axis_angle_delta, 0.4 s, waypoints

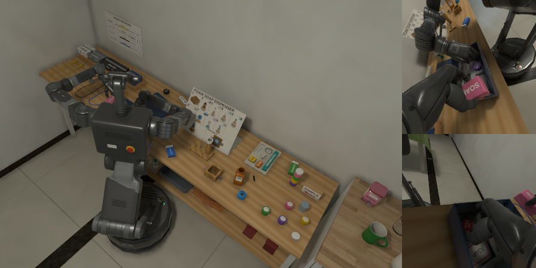R 333 85 38, -17 -4 -98, -34 94 2, 23, tips 15 20 124, 15 73 125, 7 43 72, -10 40 62, -21 39 57. L 427 242 142, 4 12 -99, 29 95 13, 31, tips 16 -16 124, 16 -77 125, 6 -45 62, -10 -43 56, -22 -42 51. Base. Camera -1051 -477 1482, 69 4 -72, 13 -99 8

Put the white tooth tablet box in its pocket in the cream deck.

right position: 0.6 -0.4 7.3; rotation: 0.05 -0.05 -1.00 2.5; gripper: 2.4; thumb: 0.0 0.0 0.0; index: 0.0 -0.1 0.0; middle: 0.0 0.0 0.2; ring: 0.0 0.0 0.3; little: 0.0 0.0 0.3
left position: -0.1 -0.7 0.1; rotation: 0.01 -0.01 -1.00 4.5; gripper: 1.5; thumb: 0.2 -1.8 -0.3; index: 0.2 1.8 -0.3; middle: 0.0 0.1 0.1; ring: 0.0 0.1 0.0; little: 0.0 0.0 0.0
base: 0.0 0.0 0.0
